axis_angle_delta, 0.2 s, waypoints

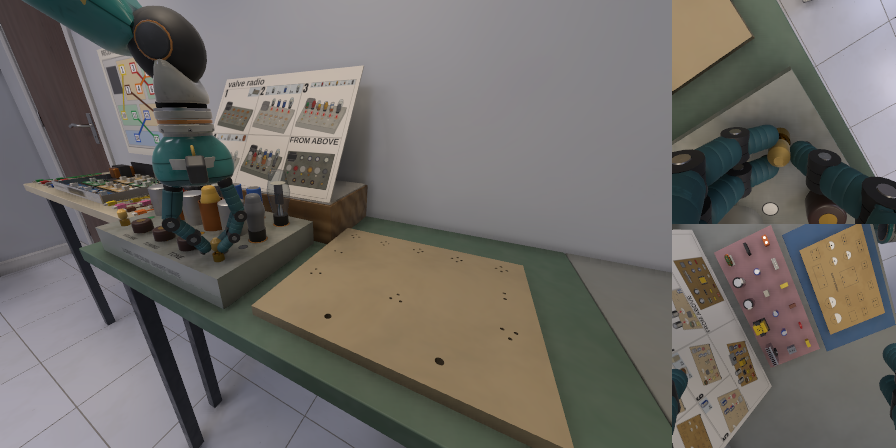R 297 -365 334, 0 1 -100, 0 100 1, 126, tips 0 -75 146, 12 74 147, -12 74 147. L 247 431 70, 1 0 -100, -97 26 -1, 6, tips 0 12 146, 12 -12 146, -12 -11 146. Base. Head 49 23. Camera 168 70 235, 61 69 -39, 75 -66 0

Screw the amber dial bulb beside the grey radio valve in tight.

right position: 0.0 0.0 0.0
left position: 0.0 -0.1 0.0; rotation: 0.00 0.00 1.00 13.5; gripper: 1.3; thumb: 0.0 0.4 0.0; index: 0.0 -0.5 0.0; middle: 0.0 -0.5 0.0
